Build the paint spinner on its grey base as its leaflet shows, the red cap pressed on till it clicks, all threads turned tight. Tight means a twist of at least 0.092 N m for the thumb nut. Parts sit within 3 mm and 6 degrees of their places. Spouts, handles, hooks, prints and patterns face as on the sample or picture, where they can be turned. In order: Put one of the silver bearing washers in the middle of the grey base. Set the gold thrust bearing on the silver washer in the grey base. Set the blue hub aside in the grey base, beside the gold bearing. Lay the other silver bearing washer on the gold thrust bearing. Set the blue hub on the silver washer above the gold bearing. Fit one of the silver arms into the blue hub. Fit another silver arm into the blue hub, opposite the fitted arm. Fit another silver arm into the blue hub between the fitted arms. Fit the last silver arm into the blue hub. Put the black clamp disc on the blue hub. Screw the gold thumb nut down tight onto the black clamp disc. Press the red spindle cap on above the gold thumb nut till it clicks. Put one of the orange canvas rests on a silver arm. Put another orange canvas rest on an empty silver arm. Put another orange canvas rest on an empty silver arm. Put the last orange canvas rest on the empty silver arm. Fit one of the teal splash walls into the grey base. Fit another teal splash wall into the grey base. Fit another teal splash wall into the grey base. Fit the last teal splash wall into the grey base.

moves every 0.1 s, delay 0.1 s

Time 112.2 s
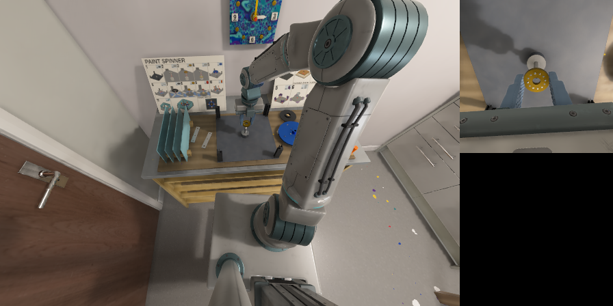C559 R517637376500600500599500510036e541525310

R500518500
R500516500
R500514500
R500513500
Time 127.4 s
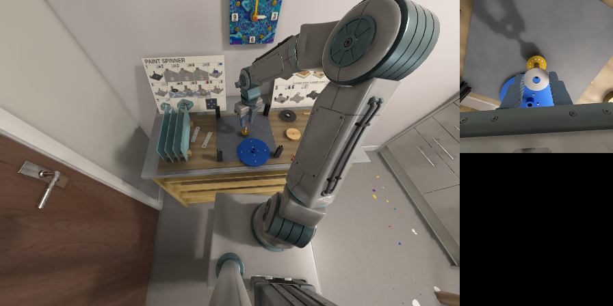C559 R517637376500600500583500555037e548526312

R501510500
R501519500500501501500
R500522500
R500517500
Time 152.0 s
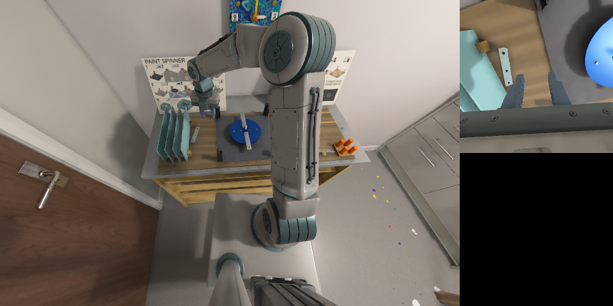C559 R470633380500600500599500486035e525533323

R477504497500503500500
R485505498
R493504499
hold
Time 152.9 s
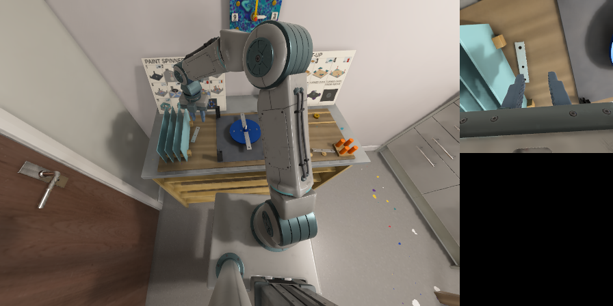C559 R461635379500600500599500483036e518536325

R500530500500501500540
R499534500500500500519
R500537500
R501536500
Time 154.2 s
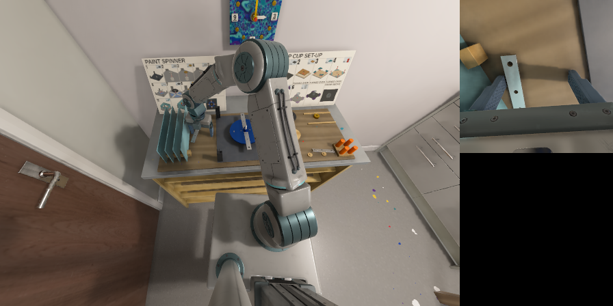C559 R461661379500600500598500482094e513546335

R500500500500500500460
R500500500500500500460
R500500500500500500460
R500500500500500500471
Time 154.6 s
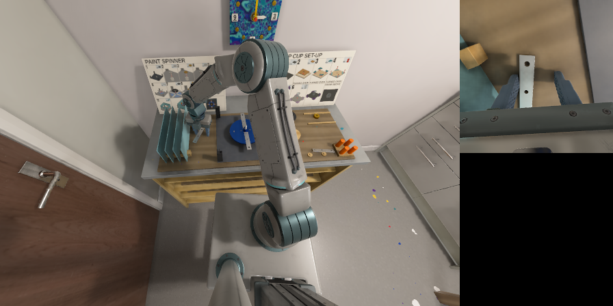C559 R461661379500600500598500482042e513546335

hold
hold
R500500500500500500492
R500495500
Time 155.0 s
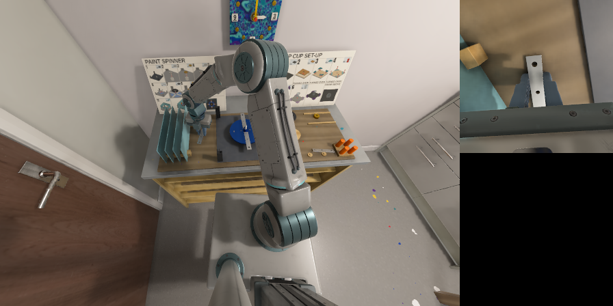C559 R461661379500600500598500482019e513546335

R501486500500499500500
R503481500500495500500
R508484499500489500500
R511490498500484500500
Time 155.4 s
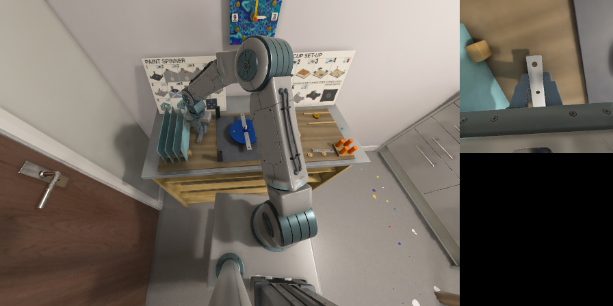C559 R462656379500600500599500486019e515544333

R514493498500481500500
R514494498500480500500
R515495498500479500500
R515495498500479500500
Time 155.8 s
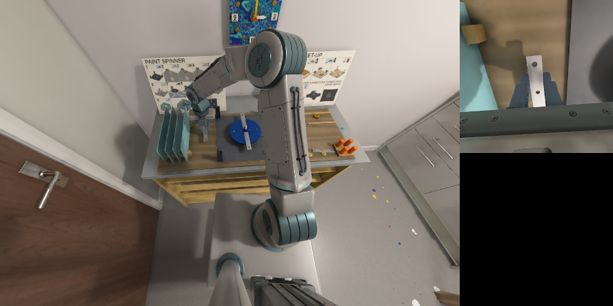C559 R467653378500600500599500512019e520542332

R515495498500479500500
R514495498500479500500
R514495498500479500500
R514494498499480500500e518498499
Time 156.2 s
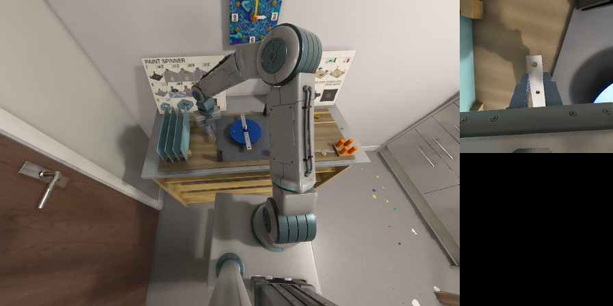C559 R473652377500600500591500541019e526540332

R515494498499480500500e518498499
R515495498500479500500e517498498
R514495498500479500500e516497497
R514494498500479500500e515497497
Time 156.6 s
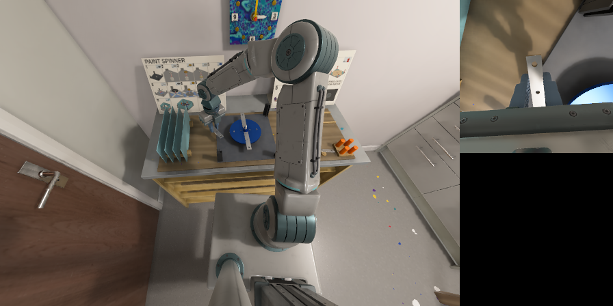C559 R478649376500600500576501565019e533539331

R515495498500479500500e515497497
R515495497500480500500e516497497
R514495497500480500500
R514495498500479500500
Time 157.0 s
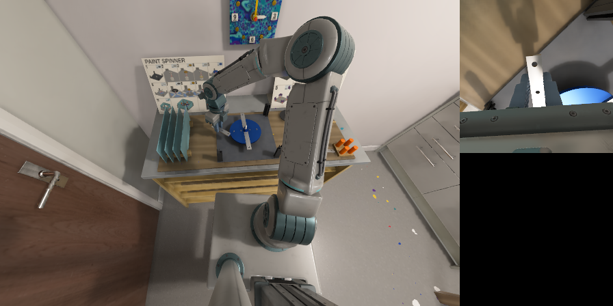C559 R484647375500600499554501584019e539538330

R514495498500479500500
R515495498500479500500
R515495498500479500500
R515496498500480500500
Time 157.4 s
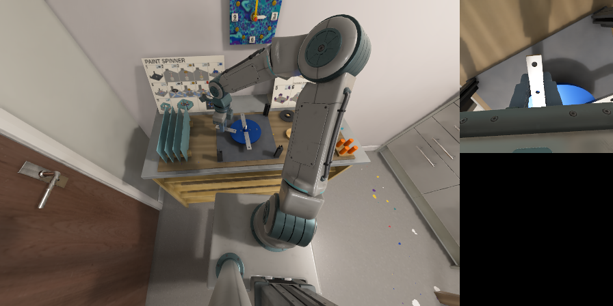C559 R490645374500600499527501596019e545537328

R514497498500480500500
R513497498500481500500
R511498498500483500500
R509499499500487500500
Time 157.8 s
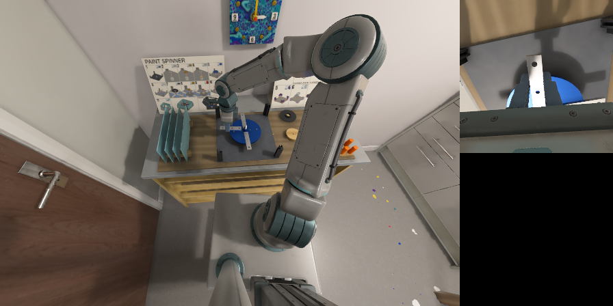C559 R495644374500600499500501600019e551536327

R506501499500491500500
R503502500500495500500
R502501500
R501500500
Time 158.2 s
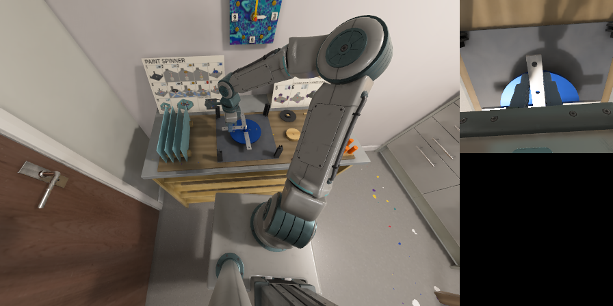C559 R497644373500600499489501599019e554536326

hold
hold
R499506500
R499511499
R499512499499501500500
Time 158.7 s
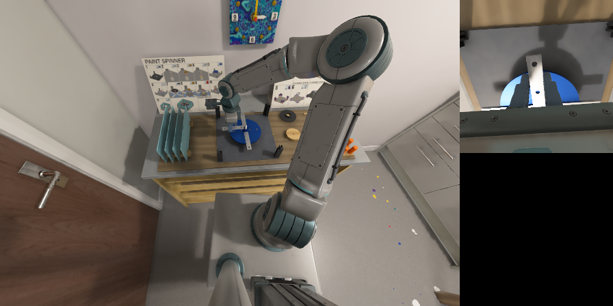C559 R498645373500600500489500599019e554537327

R499510500
R500508500e502506506
R500507500
R500504500
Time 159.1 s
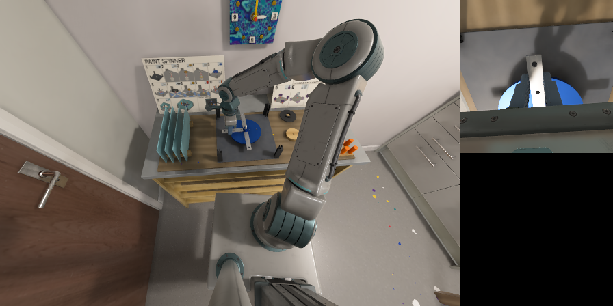C559 R497649373500600499490501599019e553539329

hold
hold
R500501500500500501516
hold
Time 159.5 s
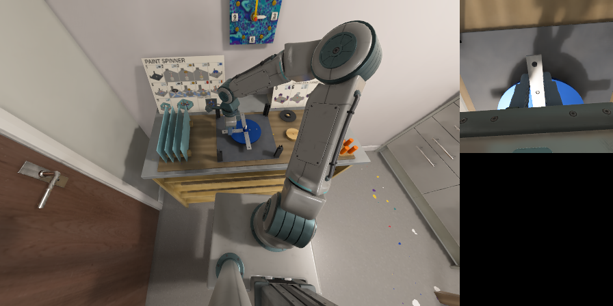C559 R497650373500600499490501599019e553539330

hold
hold
R500496500
R501487500
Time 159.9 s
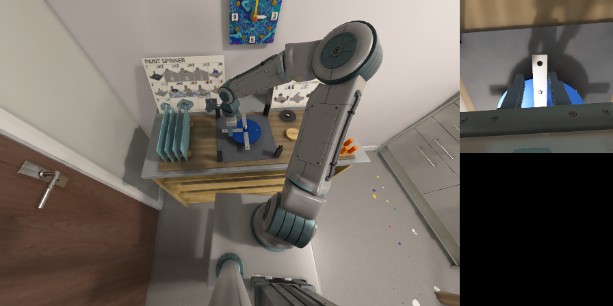C559 R497650373499600499490501599035e554539330

R510477498501500499500
R524471495501501499500
R538470493
R547473491500502500500
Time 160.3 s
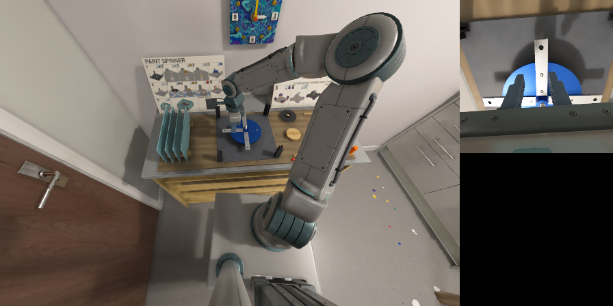C559 R503641372500600500491500600035e556535323

R552482490500502500500
R556493489500502500500e524490467
R557502489499502500500
R558506489499503500500
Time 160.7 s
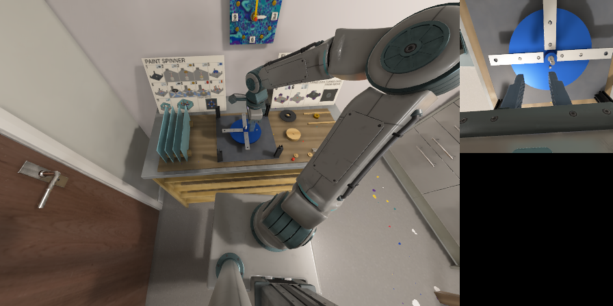C559 R524635368500600500493500600035e564528308

R557507489
R557508489500502500500
R558508489500502500500
R558508489500503500500
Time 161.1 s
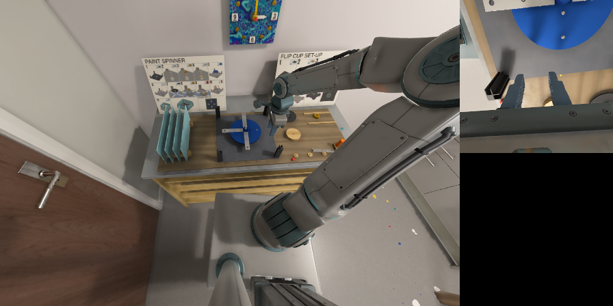C559 R547638364499600500497500600035e573527299

R557508489500503499500e521504481
R557509489500502499500
R557509489500502500500
R557508489500502500500
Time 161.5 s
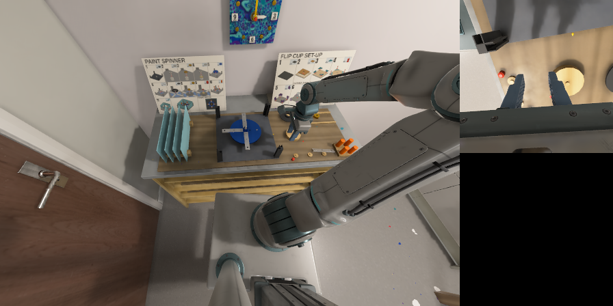C559 R570641359500600500500500600035e581529291

R556508489500503500500
R556509489
R551509490500502499500
R544509492500502499500
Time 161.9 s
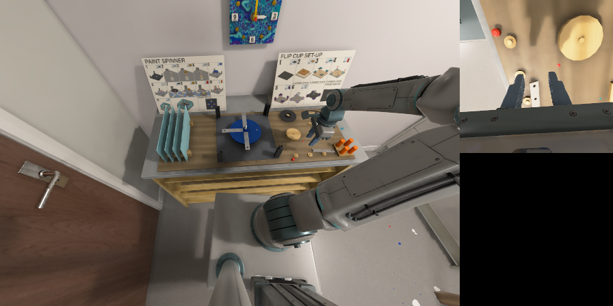C559 R593645355499600500503500600035e590532285

R532509494e516510493
R522508496500501500500
R513506497
hold
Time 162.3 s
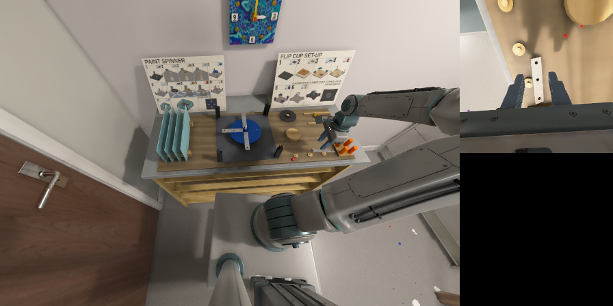C559 R605648353499600500505500600035e596537283

hold
hold
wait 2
R499499501
hold
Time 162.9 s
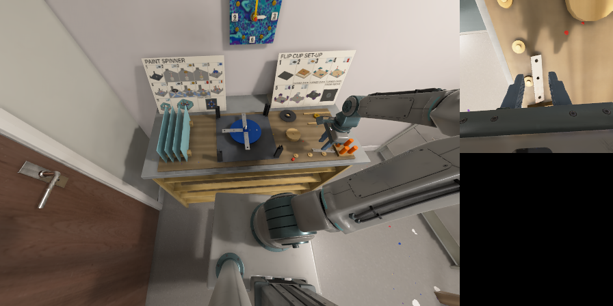C559 R605649352499600500505500600035e597537282

hold
hold
R500510500
R500519500
R500524500500501500500
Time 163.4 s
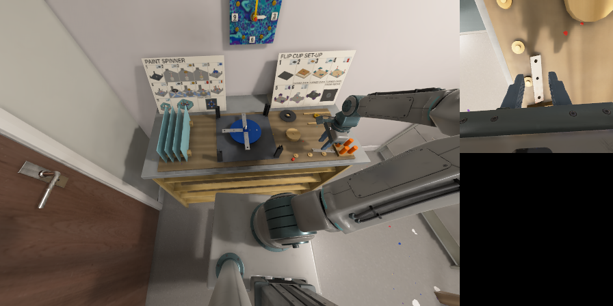C559 R605649353500600500505500600035e597538283

R500521500
R500519499
R500517500
R500511502500502500500
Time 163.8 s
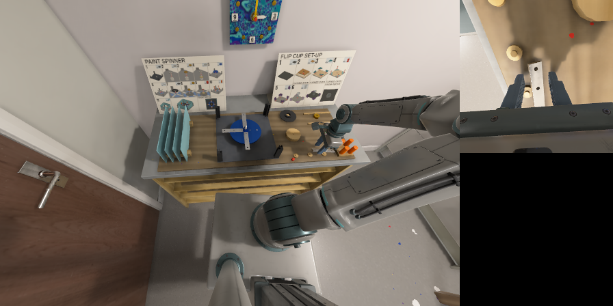C559 R605658353500600500506500600035e600541287

R500504504500504500500
R501500505500506499500
R501500505500506500500
R501500505500506500500
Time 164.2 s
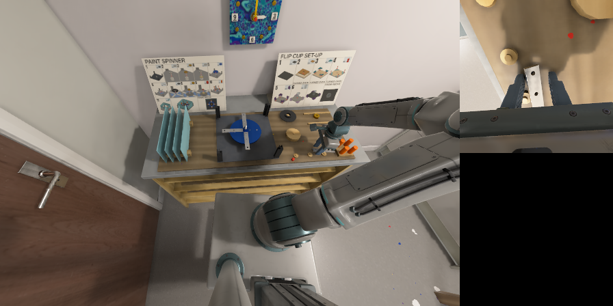C559 R605661354500600500510500599035e601543289

R501500505500506500500
R501500505500506500500
R501500506500505500500
R501500505500505500500
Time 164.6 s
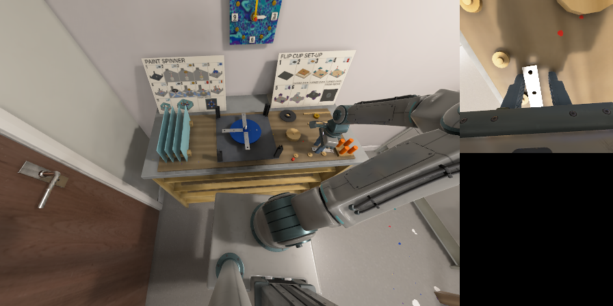C559 R606661356500600500519500598035e601543291

R501500504500505500500
R501500501500505500500
R501500498500504500500
R500500496500503500500
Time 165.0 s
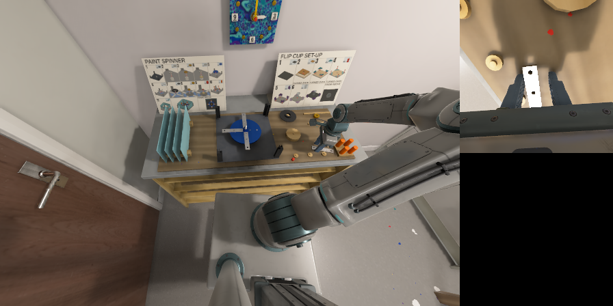C559 R606661357500600500525500597035e600543292

R500500495500503500500
hold
hold
hold
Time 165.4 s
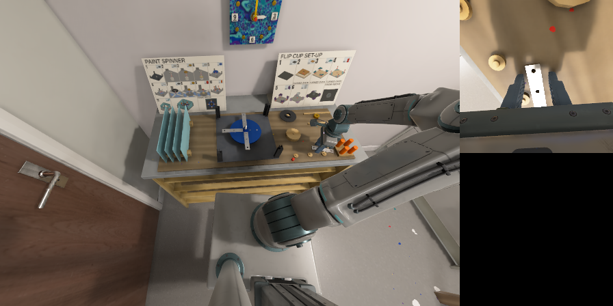C559 R606661356500600500529500596035e600542292

R500500500500500500477
hold
hold
hold
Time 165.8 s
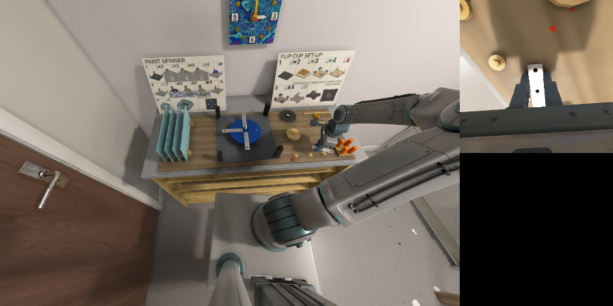C559 R606661356500600500529500596019e600542292

R500498500
R499492501500500500492
R496483502500499500500e495493493
R484475504500497500500e489488493
R472471507500496500500e482484495
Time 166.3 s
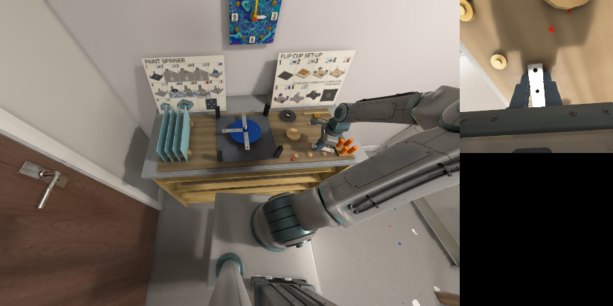C559 R606658356500600500529500596019e599541291

R460472510500494500500e478482501
R453475512500493500500e477484505
R450482513500492500500e479488509
R448489514500493500500e482492513
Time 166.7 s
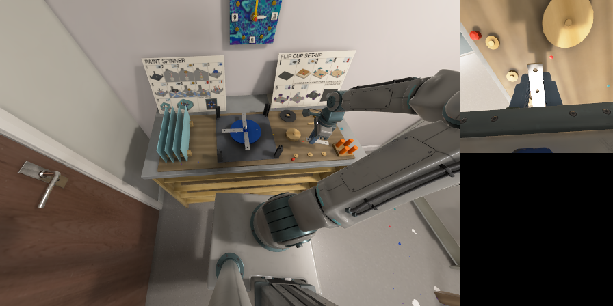C559 R592647360500600500522500598019e591534290

R447495514500492500500
R447497514500492501500
R446500514500492501500
R446500514500492500500
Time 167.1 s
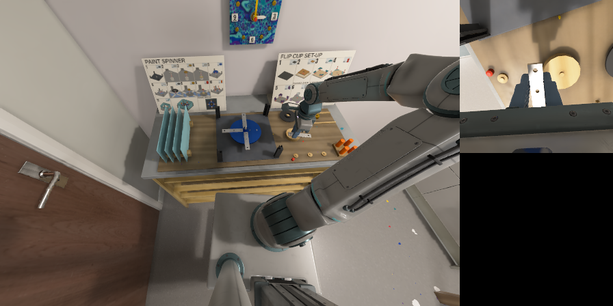C559 R571644365500600500511500599019e584532296

R446500514500492500500
R447500514500492500500
R448500514500493501500e487507526
R450501513500493500500e487508526
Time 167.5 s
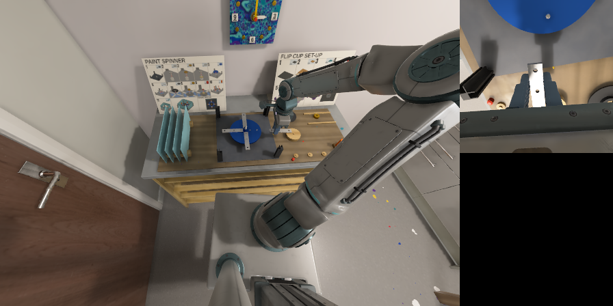C559 R549644371500600500500500600019e577532306

R457500511500494500500
R464500509500495500500
R475500507500496501500
R483500505
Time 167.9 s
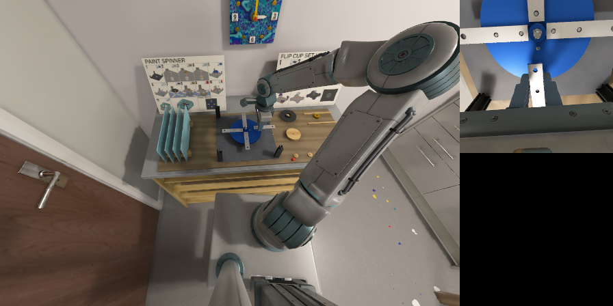C559 R531644375500600500492500600019e572535315

R492500502
hold
hold
hold
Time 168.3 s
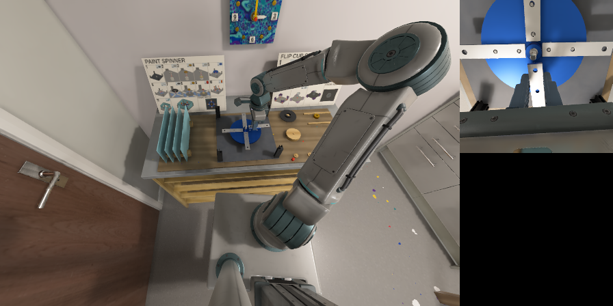C559 R527644376500600500489500599019e570536318

hold
R500503499500502499500
R500507499500504499500
R499510498500505500500
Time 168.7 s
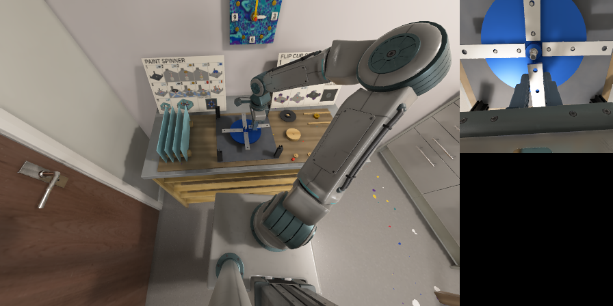C559 R527645376500600500490500600019e570536318

R500510498500504500500
R500509499
R500508500
R500506500
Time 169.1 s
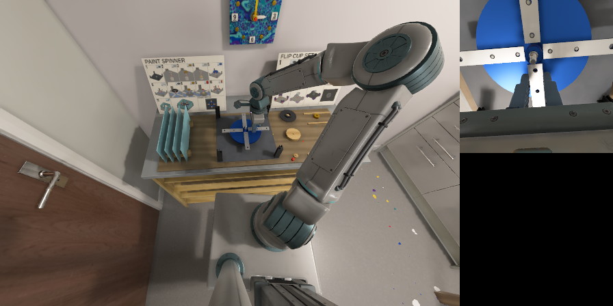C559 R527649376500600500496500600019e569537320

hold
hold
R500501500500500500516
hold
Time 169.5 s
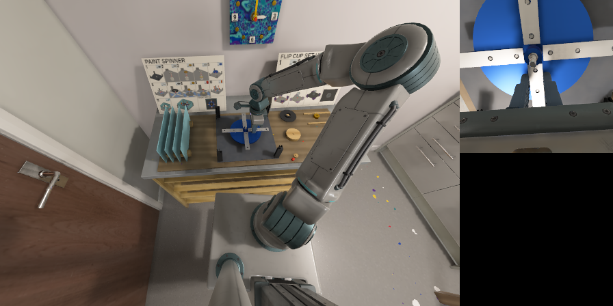C559 R527650376500600500496500600019e569537321

hold
hold
R500496499
R501488500
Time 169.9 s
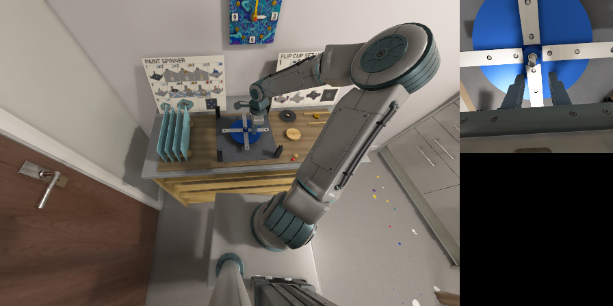C559 R527650376500600500496500600035e569537321

R509483505
R523484514500499500500
R536490523500498500500
R544495529500497500500
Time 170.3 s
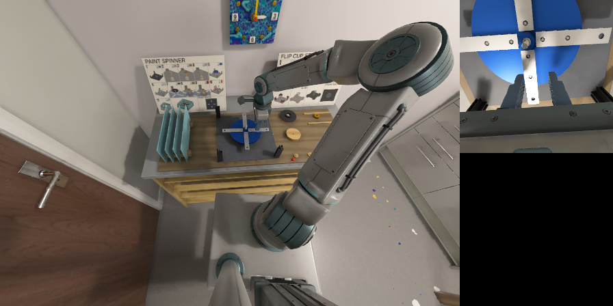C559 R532644379500600500495500600035e570536318

R546498530e525518506
R548500530500498500500
R548501530500497500500
R548501531
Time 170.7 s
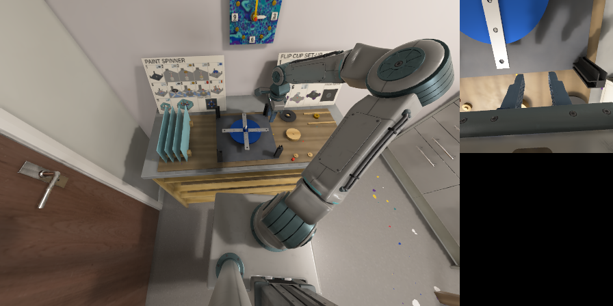C559 R551643391500600500491500600035e580542319

R547501531501498500500
R546501530501497500500
R542502526
R535503522500498499500
